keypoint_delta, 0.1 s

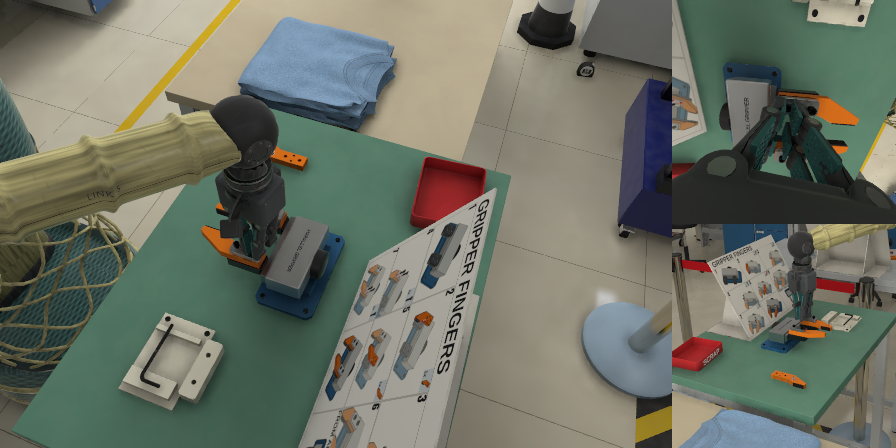R -105 687 467, -1 100 0, -84 -1 54, 8. Camera 787, 2 81 59, 100 -2 0

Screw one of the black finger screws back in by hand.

R506499495487500497514501502
